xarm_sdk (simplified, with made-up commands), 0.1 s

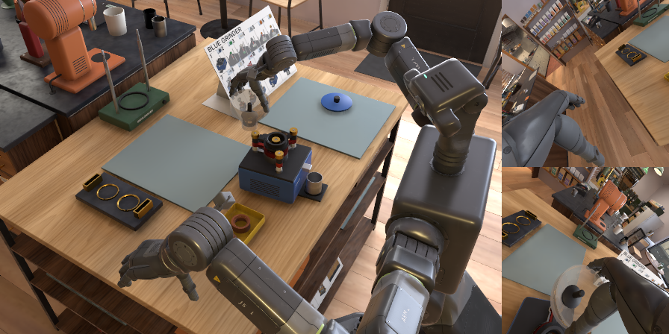R 583 -214 295, 1 0 -100, 97 -23 1, 96, tips 15 -20 119, 21 108 123, 4 108 124, -13 103 122, -28 102 104. L 399 487 408, 0 0 -100, -100 0 0, 96, tips 15 12 123, 21 -106 124, 4 -106 125, -13 -107 122, -28 -104 102. Base. Camera 27 858 1142, 34 -65 -68, -90 -44 -2
right.set_servo_cartesian([583.5, -213.7, 295.1, 179.3, 0.1, 76.6])
right.set_gripper_position(850)
right.move_thumb(15.4, -20.1, 119.5)
right.move_index(21.0, 108.2, 122.7)
right.move_middle(4.3, 107.8, 124.4)
right.move_ring(-12.6, 103.1, 122.2)
right.move_little(-27.7, 102.0, 103.5)
left.set_servo_cartesian([398.5, 487.3, 407.9, -180.0, 0.0, -90.0])
left.set_gripper_position(850)
left.move_thumb(15.0, 12.0, 123.1)
left.move_index(21.1, -105.6, 124.2)
left.move_middle(4.0, -106.2, 125.3)
left.move_ring(-12.6, -106.9, 121.5)
left.move_little(-28.2, -104.4, 102.2)
base.move(0.0, 0.0, 0.0)

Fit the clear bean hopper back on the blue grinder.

right.set_servo_cartesian([528.8, -208.9, 304.5, 180.1, 0.0, 77.1])
right.move_thumb(12.4, 9.9, 124.5)
right.move_index(21.0, 80.2, 127.7)
right.move_middle(4.4, 92.8, 125.4)
right.move_ring(-11.5, 99.1, 123.1)
right.move_little(-27.6, 102.3, 103.9)
left.set_servo_cartesian([398.0, 487.3, 408.4, -179.9, 0.0, -90.0])
